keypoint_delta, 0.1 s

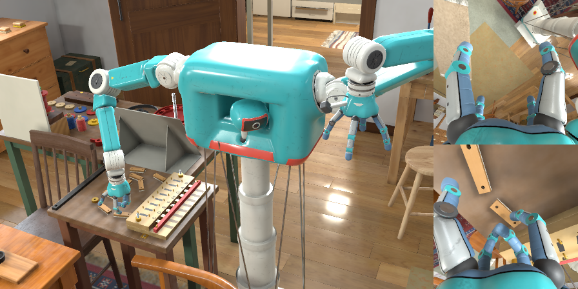R -422 1122 1491, -3 100 1, 97 3 -23, 63, tips 0 -87 113, 19 0 124, 0 -11 100, -18 0 124. L 298 603 1024, 0 100 -1, -90 0 44, 126, tips 0 73 123, 73 0 123, 0 -73 123, -73 0 123. Base. Camera 1162, -3 50 86, 100 6 0

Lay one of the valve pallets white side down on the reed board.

R500501500496500501504500499t500492495i500500500m500493488r500500500 L500500500 B500500500
